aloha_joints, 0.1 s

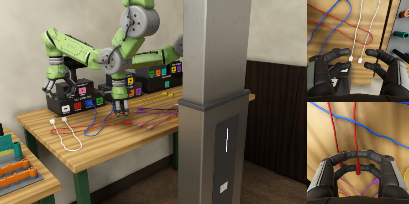R joints -49 -11 49 46 31 -100 102, 342 106 27, 0 0 -100, 93 -37 0, 0, tips 18 -5 129, 18 5 130, -18 11 128, -18 -10 128. L joints 22 -9 37 82 55 -141 -57, 440 341 145, 0 0 -100, 0 100 0, 30, tips 18 23 131, 18 -23 131, -18 -23 130, -18 23 131. Torso joints 841. Base. Camera -659 762 477, 72 -62 -31, -66 -75 -2
[0.377, -0.148, 0.637, 1.425, 0.958, -2.464, -0.991, 0.24, 0.018, 0.023, 0.131, 0.018, -0.023, 0.131, -0.018, -0.023, 0.130, -0.018, 0.023, 0.131, -0.860, -0.192, 0.851, 0.795, 0.534, -1.742, 1.772, 0.00, 0.018, -0.005, 0.129, 0.018, 0.005, 0.130, -0.018, 0.011, 0.128, -0.018, -0.010, 0.128, 0.841, 0.000, 0.000, 0.000]

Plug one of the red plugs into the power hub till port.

[0.377, -0.149, 0.637, 1.426, 0.957, -2.464, -0.991, 0.24, 0.018, 0.023, 0.131, 0.018, -0.023, 0.131, -0.018, -0.023, 0.130, -0.018, 0.024, 0.131, -0.842, -0.207, 0.866, 0.808, 0.543, -1.763, 1.741, 0.00, 0.019, 0.020, 0.106, 0.018, -0.031, 0.091, -0.018, -0.025, 0.094, -0.018, 0.025, 0.095, 0.841, 0.000, 0.000, 0.000]
